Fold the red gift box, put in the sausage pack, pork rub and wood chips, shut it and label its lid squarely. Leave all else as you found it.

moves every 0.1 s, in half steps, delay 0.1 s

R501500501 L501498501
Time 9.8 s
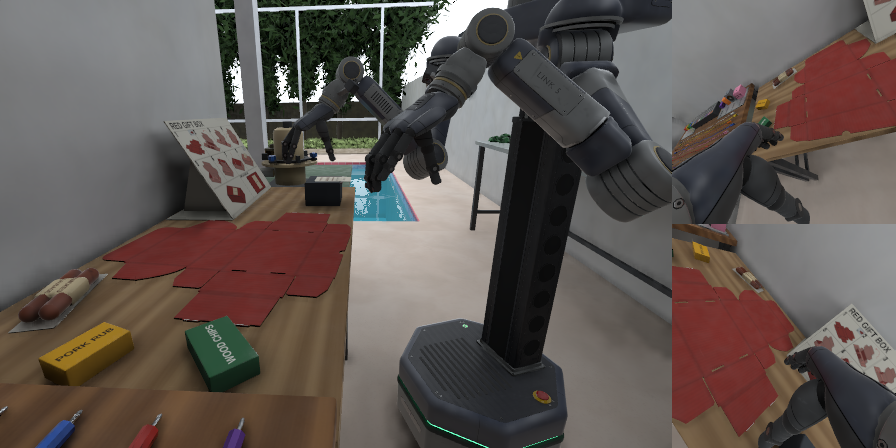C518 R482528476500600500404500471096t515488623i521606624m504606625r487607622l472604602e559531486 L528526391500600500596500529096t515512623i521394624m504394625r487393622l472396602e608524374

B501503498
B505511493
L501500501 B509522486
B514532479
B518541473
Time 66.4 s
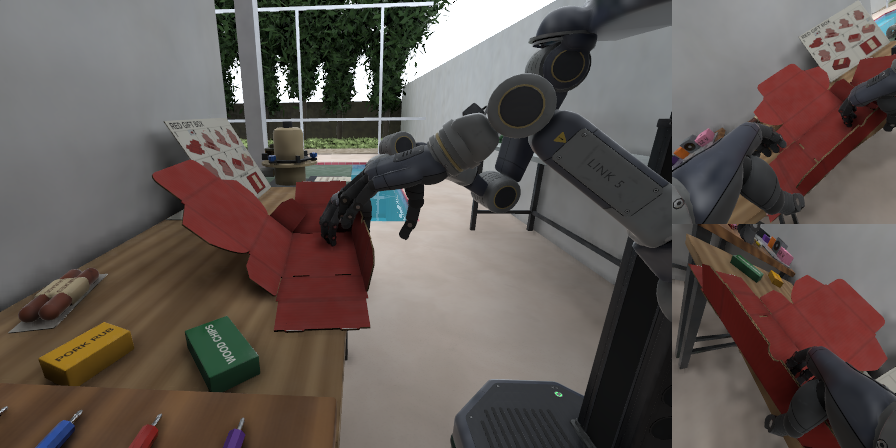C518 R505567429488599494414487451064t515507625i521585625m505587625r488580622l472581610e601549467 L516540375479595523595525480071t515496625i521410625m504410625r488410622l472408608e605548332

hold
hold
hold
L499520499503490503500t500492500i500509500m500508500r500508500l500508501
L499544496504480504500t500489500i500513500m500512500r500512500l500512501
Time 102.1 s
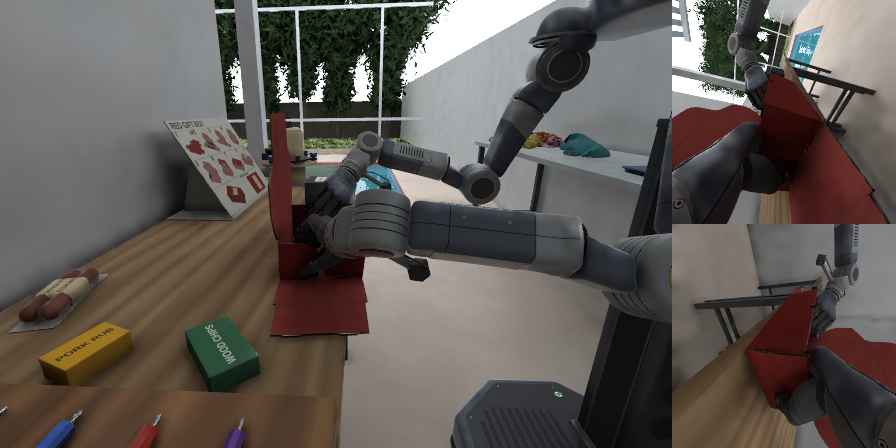C518 R487561442430571494507498400004t516538622i520556623m504556624r488557621l472557609e591545471 L488564386441576526491526404000t510458623i520445625m504446626r487445621l472440609e586541332

R497526497t502517494i501494498m500493497r500498499l501500500
R499536496t502514496i501495499m500494498
R497544497t502512496i500497499m500495498
R497542497t503511496m500497499r500499500
Rt503509497i500498499m500498499l500501500
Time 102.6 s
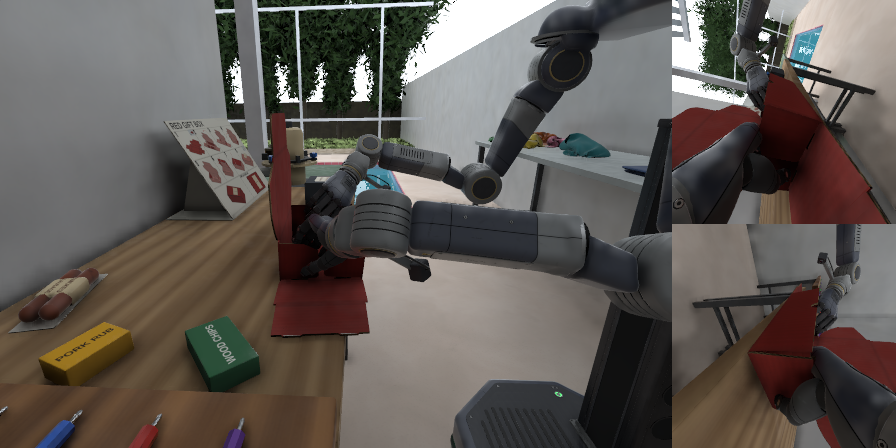C518 R487563442429570494506497400005t513536623i521556624m504556624r488557621l473557609e591545471 L488564386440576526491526404000t510459624i520445625m504446626r487445622l472440609e586541332

Rt503508498i500499500
hold
Rt503510497i500498499
Rt504511497i500497499m501497499
hold
Rt504512496i500497499m500496499
R497534500t503510497m500497499
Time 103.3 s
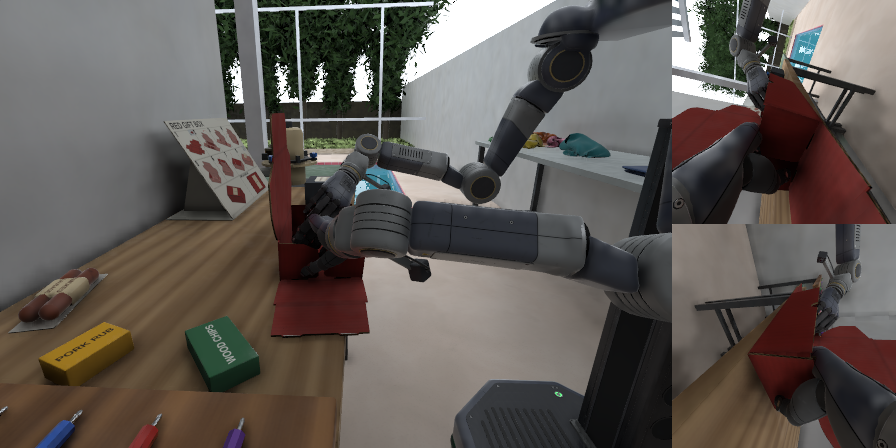C518 R487563442431572494506498400005t513535623i521555624m504556624r488556621l473558609e590545471 L488564386440576526491526404000t510459624i520445625m504446626r487445622l472440609e586541332

R497526500t501503500i500499500m500499500
R497516500t500499500i500501500m500501500r500501500l500501500
R497506500t500498500i500502500m500503500r500503500l500502500
R497496500t500497500i500504500m500504500r500504500l500504500
R497494500t500496500i500504500m500504500r500505500l500505500 Lt504486495m501506497r501503499
R499492499t501487500i500515500m500514500r500510500l500511501
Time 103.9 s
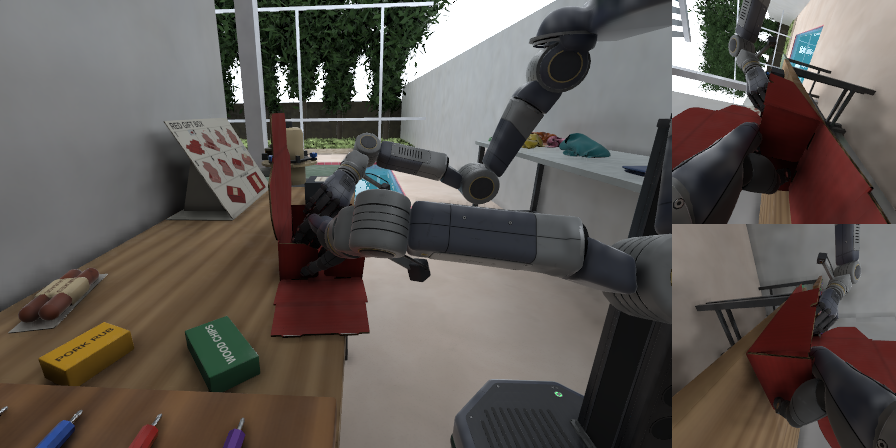C518 R487562442431572494507498400013t512532623i521560624m504559625r488560621l473561609e590545471 L488564386441576527491527404000t510458624i520445625m504446626r487445622l472440609e586541332

R500492497t502480501i500525501m500522501r500522500l497522501
R502490496t502476501i499534499m500525501r500521501l498525500
R502470496t501484500i499529497m500517500r500515501l500518498
R502450496501500499500i499519497r500511500l502507498
R509444497500504489500i500498501l502502499
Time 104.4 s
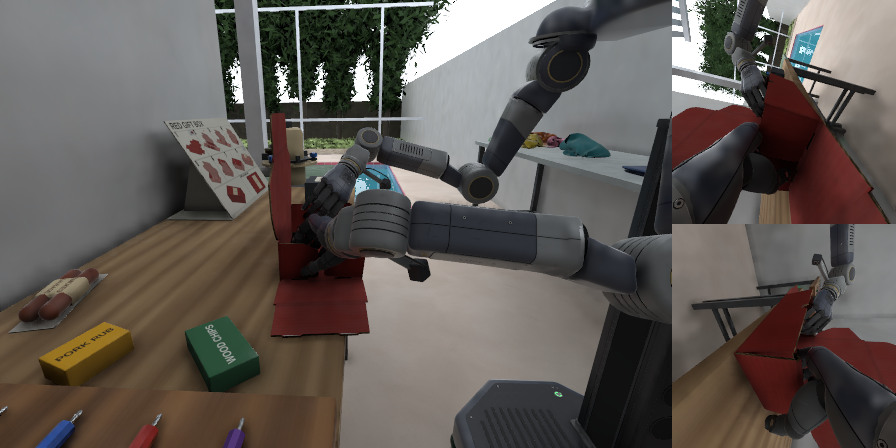C518 R487557441430571494507498400073t514506624i520600623m504588626r488585622l471589609e590544471 L488564386441576526491527404000t510458623i520445625m504446626r488445622l472440609e586541332

R518450496501508477500i501489503m500501500r500504499
R523460498502512470500i501488502
R524468499502514468500
R520474495502512468500i500497500
R514478489501510466500
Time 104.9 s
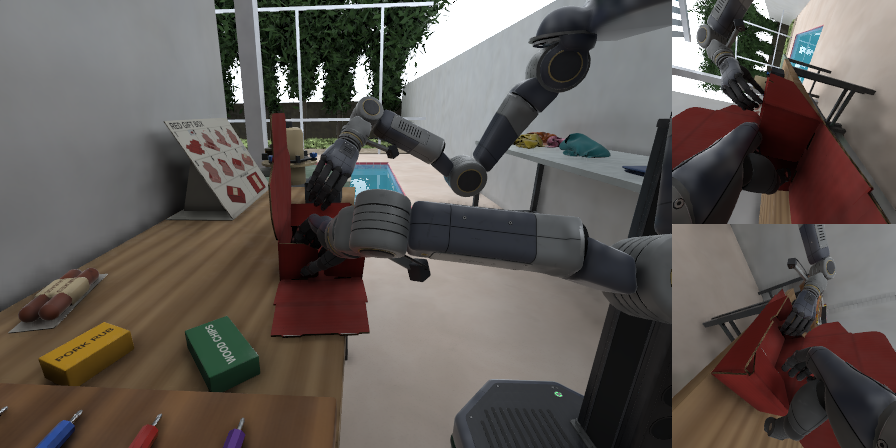C518 R493546441448585501497499400070t514505624i521590625m504589625r488590621l473589609e582540472 L488564386441576526491527404000t510458623i520445625m504446626r488445622l472440609e586541332

R502488479501510466500
R491494470500510465500
R484498466498510466500
R483498464498510466500
R484500466498510466500
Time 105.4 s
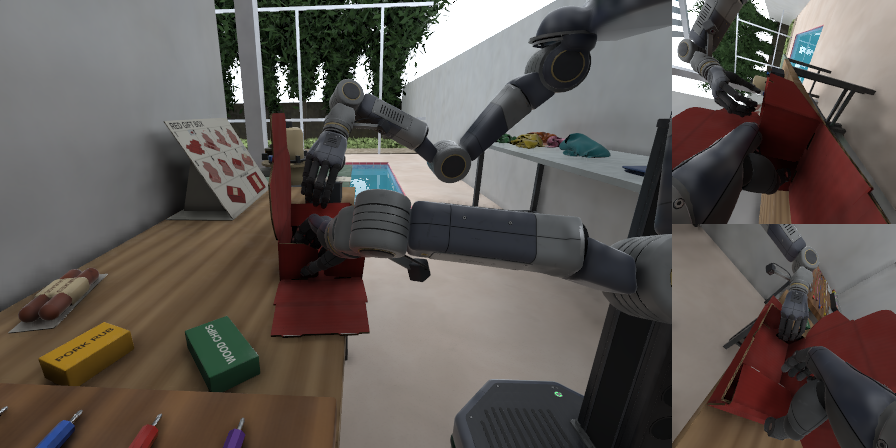C518 R493544433479598504488501401070t514505624i521589625m504589625r488590621l473589609e570530469 L488564386441576526491527404000t510458623i520445625m504446626r488445622l472440609e586541332

R485506467498510469500
R494540476499508479500
R502572484499508487500
R506578492
R507566499499504499500t501499501
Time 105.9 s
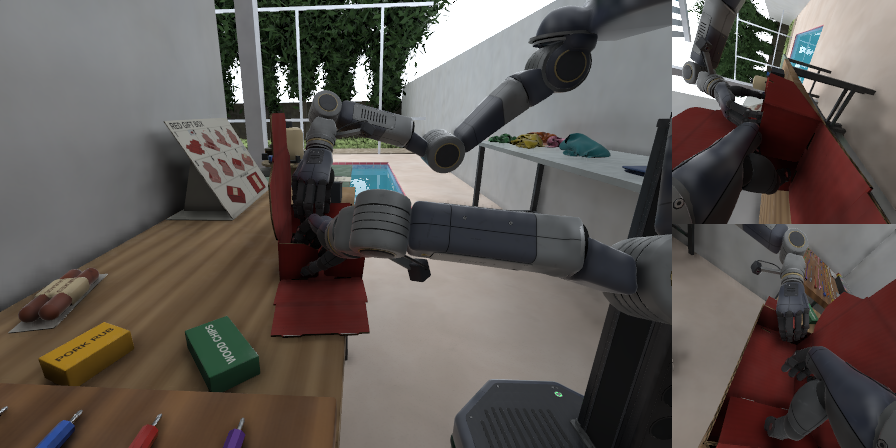C518 R492554426501600504480504402068t514506624i521589625m504589625r488590621l473589609e563523464 L488564386441576526491527404000t510458623i520445625m504446626r488445622l472440609e586541332

R504538502t501498501 Lt505487496i501511495
Rt501497500
R500502503t500497500
Rt500497500
Rt500496500
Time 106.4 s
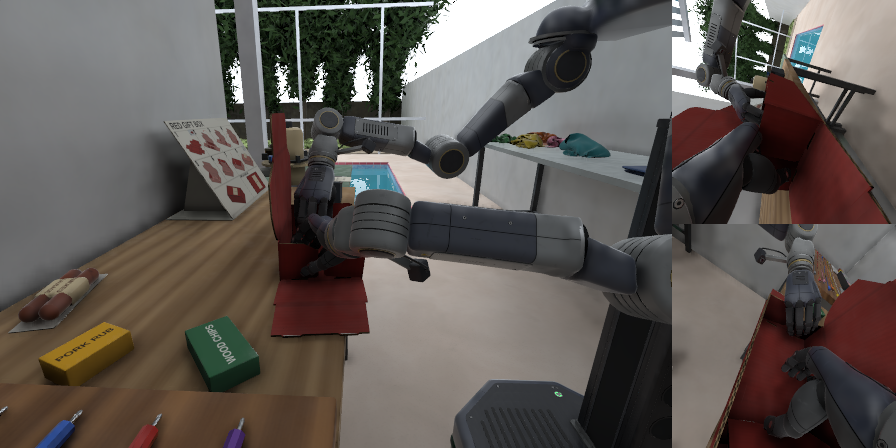C518 R492561426501600503479504402069t515506625i521589625m504589625r488590621l473590609e566526464 L488564386440576526491527404000t510458624i522445625m505446626r488445622l472440609e586541332

hold
hold
R502470496500504500500
R503436492500508500500
R502410487500510503500t499497499
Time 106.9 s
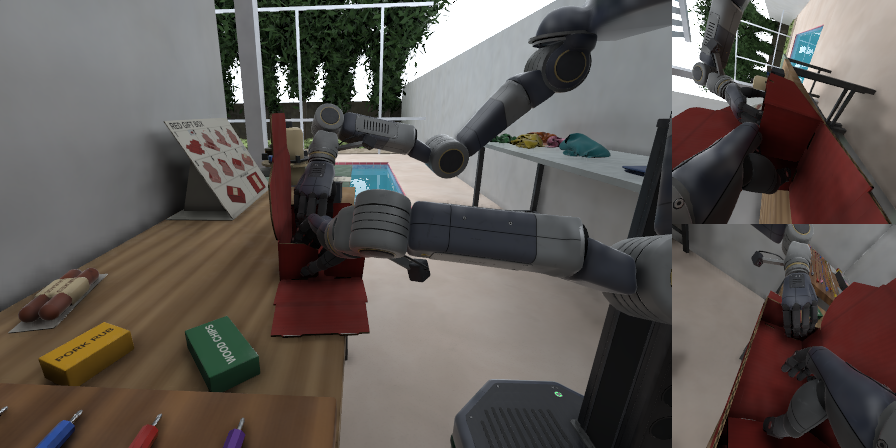C518 R492556425501600503477504403070t516504625i521589625m504589625r488590621l473590609e566526464 L488564386440576526491527404000t511458624i522445625m505446626r488445622l472440609e586541332

R502404484499512501500
R509424483494520503500t500501500
R517452484491528505500t500502500
R523476486488532508500
R524490488487534510500
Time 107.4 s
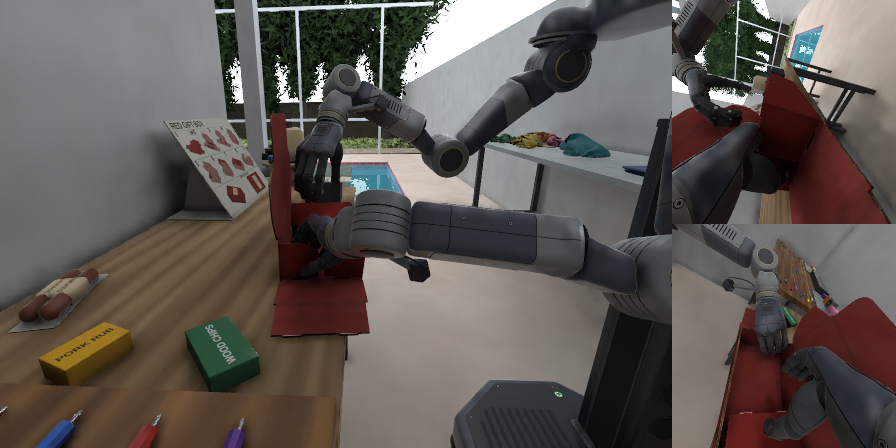C518 R495537421497600499459498409071t515503624i521589625m504589625r488590621l473590609e565525463 L488564386440576526491527404000t511458624i522445625m505446626r488445622l472440609e586541332

R526498489487534510500t500501500
R526498489488532511500
R524498491490532510500
R523498489488534508500
R524498488487534510500
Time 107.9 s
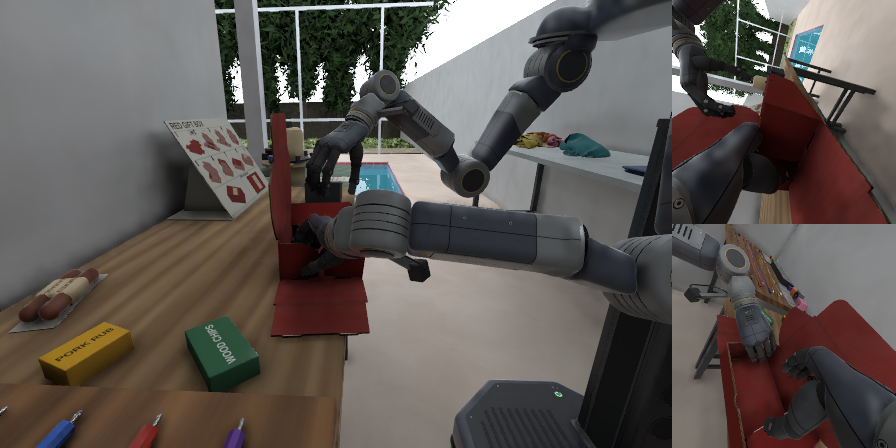C518 R501536418486599490433483428070t515504624i521589625m504589625r488590621l473590609e578538461 L488564386440576526491527404000t511458624i522445625m505446626r488445622l472440609e586541332

R524500488487534510500
R523502486488532511500
R522506485488532511500
R517520484488528514500
R513534479491524517500
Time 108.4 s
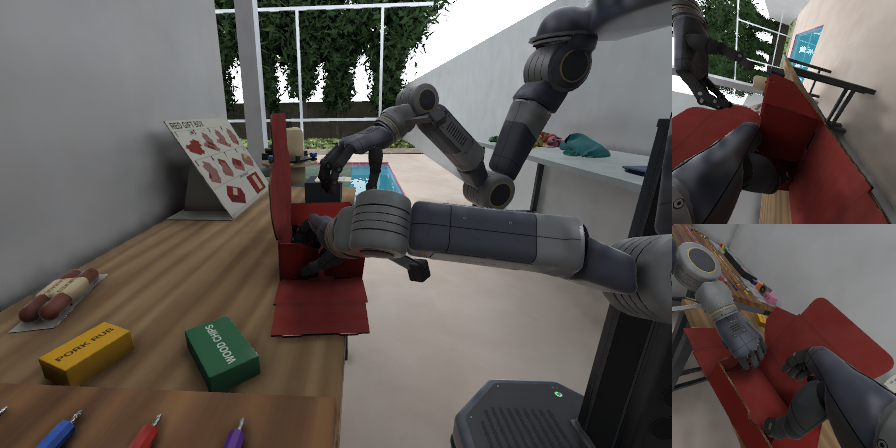C518 R507536414472595485417468454070t515504624i521589625m504589625r488590621l473590609e593546459 L488564386440576526491527404000t511458624i522445625m505446626r488445622l472440609e586541332

R509544478491522520500
R506546478492522521500
R495542480494518517500
R481534485495512513500
R473520492
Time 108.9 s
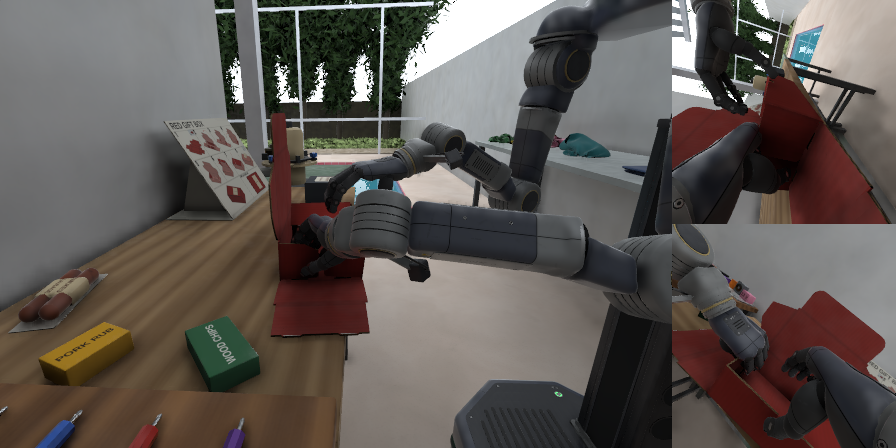C518 R506547408454587486417451474070t515504624i521589625m504589625r488590621l473590609e610552459 L488564386440576526491527404000t511458624i522445625m505446626r488445622l472440609e586541332

R476506498
R486498502 L504518504499502501500
R494500503 L504518504498502504500
L504516504498502507500t506487496i498511496r500504498
Rt499503501 L504516504498500507500
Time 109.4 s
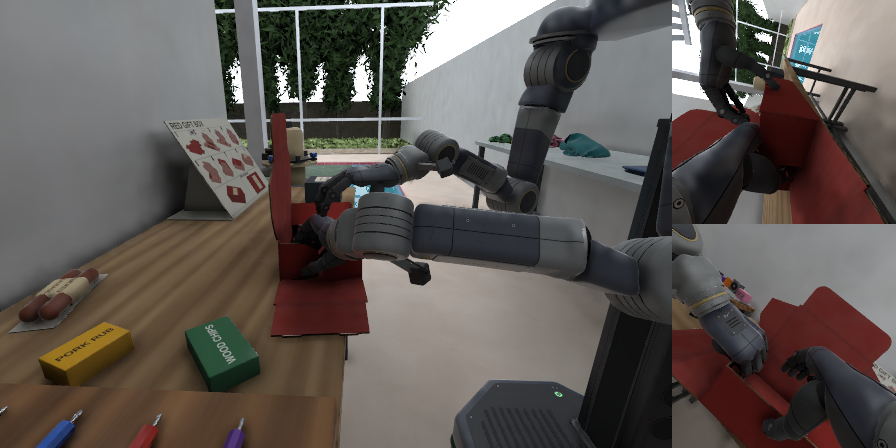C518 R502549407452587486417450475072t516502624i521589625m504589625r488590621l473590609e608551459 L488564386438574526490526404000t510458624i522445625m505446626r488445622l472440609e587542332

L504516504498500507500
L503516503497502506500
Rt499504500
R501500501
R517490506500496500500t498504500
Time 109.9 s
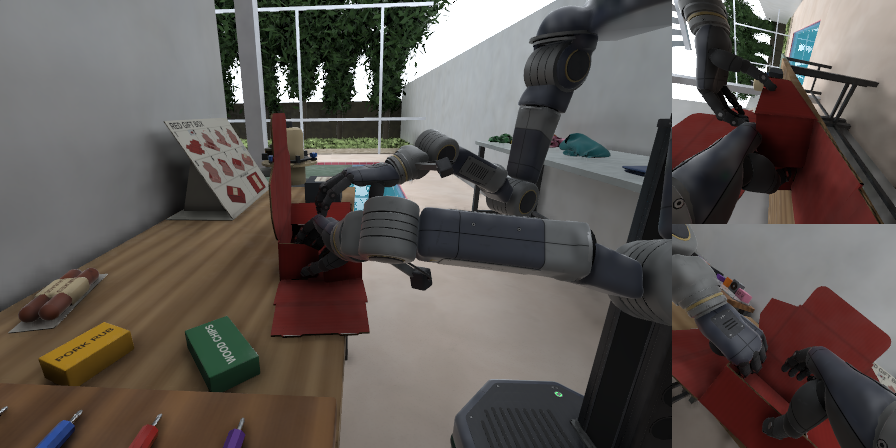C518 R503549407452587486417450475071t516503625i521589625m504589625r488590621l473590609e608551459 L488564386435571526489525404000t511458624i521445625m505446626r487445622l472440609e589543333

R531480515503492500500
R522476535506482500500t499500500
R503474552508472500500t501498500
R493474559508466500500
R488474558508466500500
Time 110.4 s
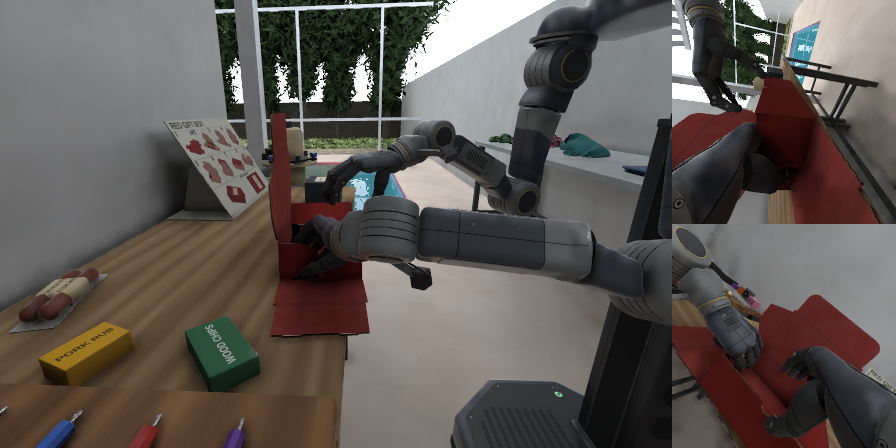C518 R506543416455587482422452460069t515505625i521589625m504589625r488590621l473590609e610552461 L488564386435571526489525404000t511458624i521445625m505446626r487445622l472440609e589543333

R490472556508466500500
R491474558508466500500
R493474556508464500500
R491474555508466500500
R492478546508472500500
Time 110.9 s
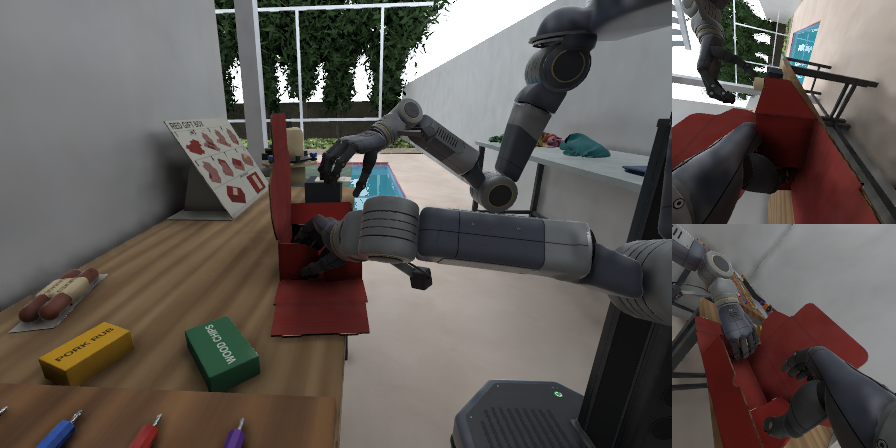C518 R504536431461589476440456433070t515505625i521589625m504589625r488590621l473590609e599549466 L488564386435571526489525404000t511458624i521445625m505446626r487445622l472440609e589543333

R495482535506478500500
R499490520503488500500
hold
R500500500
hold
hold
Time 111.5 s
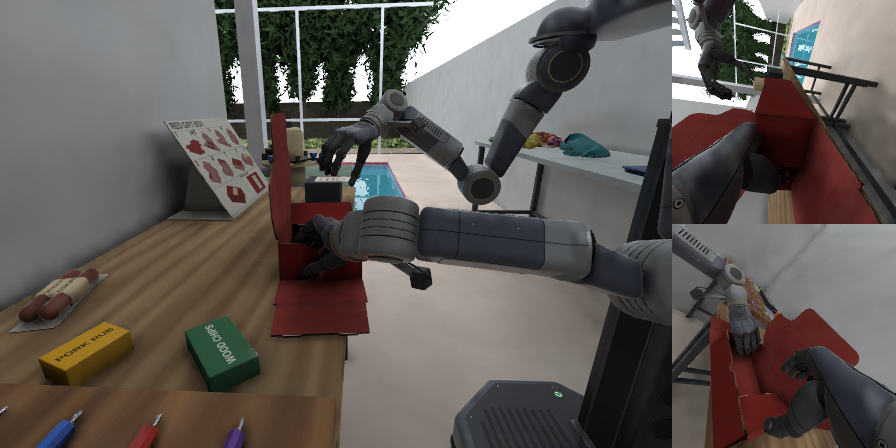C518 R503533437464590474450458424070t515505625i521589625m504589625r488590621l473590609e591545470 L488564386435571526489525404000t511458624i521445625m505446626r487445622l472440609e589543333

hold
R500502500
R499502499
hold
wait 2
R494506505498490504500t500507500i500491500m500492500r500491500l500492500 Lt504487496
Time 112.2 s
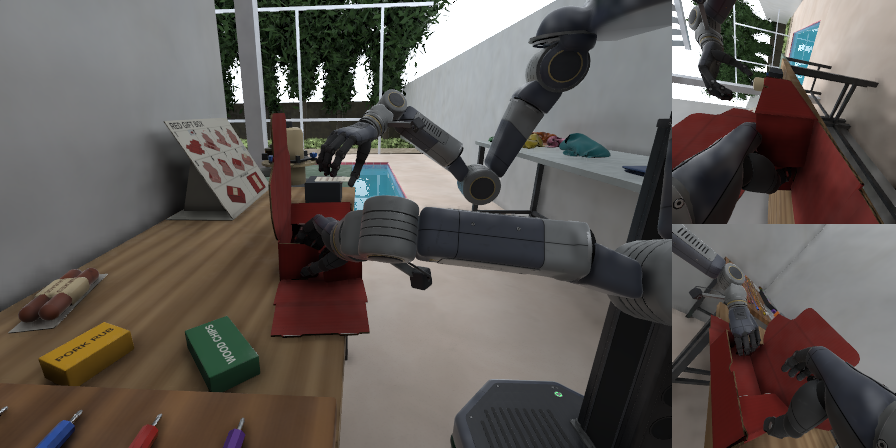C518 R503533437464590474450458424070t515505625i521589625m504589625r488590621l473590609e591545470 L488564386435571526489525404000t511458624i521445625m505446626r487445622l472440609e589543333

R488510511495480510500t500510500i500487500m500488500r500488500l500489500
R484514515493474513500t500510500i500487500m500488500r500488500l500489500
R480514516491468514500t500510500i500495500m500495500r500495500l499496500
R477516516492466515500t500502500i500497500m500496500r500496500l500497500
R477516516492466515500t500503500m500497500r500497500l500498500
